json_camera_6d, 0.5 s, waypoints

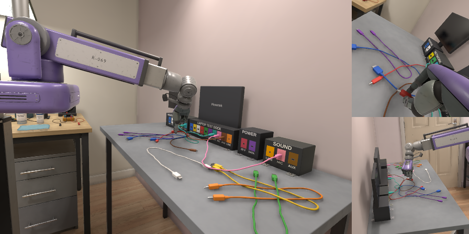R -1 61 868, -11 99 13, -11 -14 98, 0, tips 15 40 122, 16 60 122, 7 32 70, -8 29 64, -17 31 56. Base. Camera 248, 5 -99 -14
{"arm": {"position": [-0.001, 0.061, 0.868], "rotation": [-0.988, -0.092, -0.128, -0.115, -0.138, 0.984], "gripper": 0.000, "thumb": [0.015, 0.040, 0.122], "index": [0.016, 0.060, 0.122], "middle": [0.007, 0.032, 0.070], "ring": [-0.008, 0.029, 0.064], "little": [-0.017, 0.031, 0.056]}, "base": [0.000, 0.000, 0.000]}

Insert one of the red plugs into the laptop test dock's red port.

{"arm": {"position": [0.032, 0.056, 0.884], "rotation": [-0.883, -0.195, 0.426, 0.450, -0.099, 0.887], "gripper": 0.000, "thumb": [0.019, 0.066, 0.109], "index": [0.021, 0.034, 0.112], "middle": [0.007, 0.032, 0.071], "ring": [-0.008, 0.029, 0.063], "little": [-0.016, 0.031, 0.058]}, "base": [0.000, 0.000, 0.000]}
